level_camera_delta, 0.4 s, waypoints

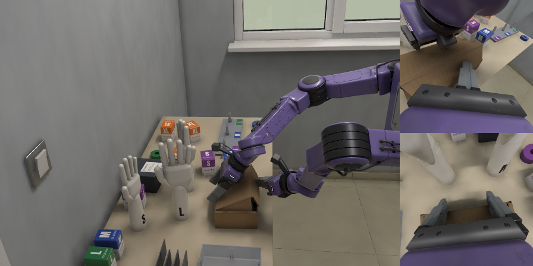R -7 824 1134, -62 78 6, 10 0 100, 90. L 150 796 1121, -56 44 70, 78 -2 63, 0. Base. Camera 896, -3 47 88, 100 6 0

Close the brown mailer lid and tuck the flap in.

R500503500499500494500 L484495501500500500500 B500500500
